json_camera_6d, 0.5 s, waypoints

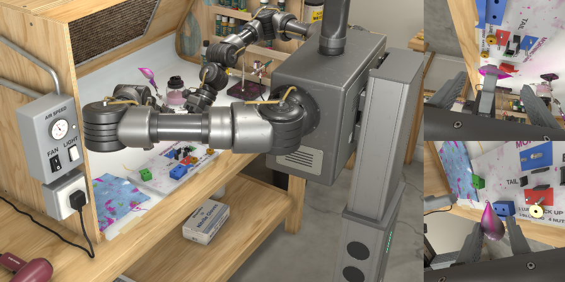R -78 -15 1725, -41 91 -11, 41 29 86, 35. L -106 -28 1683, 42 29 86, -80 -34 50, 85. Base. Camera 1025, -1 -85 -53
{"right": {"position": [-0.078, -0.015, 1.725], "rotation": [-0.813, -0.309, 0.493, 0.414, 0.288, 0.863], "gripper": 0.035}, "left": {"position": [-0.106, -0.028, 1.683], "rotation": [-0.440, 0.894, -0.087, -0.796, -0.343, 0.498], "gripper": 0.085}, "base": [0.000, 0.000, 0.000]}

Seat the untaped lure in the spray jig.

{"right": {"position": [-0.078, -0.015, 1.724], "rotation": [-0.813, -0.309, 0.493, 0.414, 0.288, 0.864], "gripper": 0.032}, "left": {"position": [-0.090, -0.017, 1.718], "rotation": [-0.439, 0.895, -0.072, -0.796, -0.351, 0.493], "gripper": 0.085}, "base": [0.000, 0.000, 0.000]}
